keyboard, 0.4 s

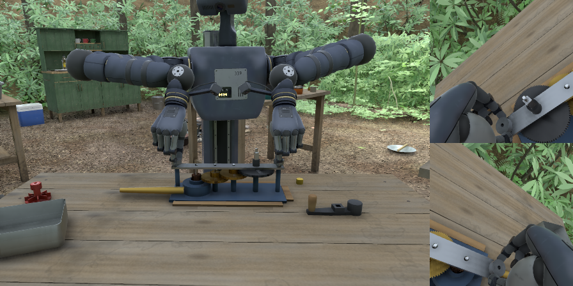R -102 264 784, 0 100 1, -22 1 -98, 9, tips 16 30 124, 15 65 125, 6 43 71, -10 41 63, -21 39 57. L 158 265 774, -1 100 1, 6 -1 100, 8, tips 13 -30 124, 16 -64 125, 6 -43 71, -10 -40 63, -21 -39 57. Base. Camera 360, 0 27 96, 100 1 0

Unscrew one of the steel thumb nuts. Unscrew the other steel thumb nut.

R> d1 q41 x9 thumb 0 7 -1 index 1 -7 -2 middle 0 0 -4 ring 0 0 -4 little 0 0 -2 L> r1 s1 q41 x8 thumb 0 -2 0 index 0 2 -1 middle 0 0 -4 ring 0 0 -4 little -1 0 -3
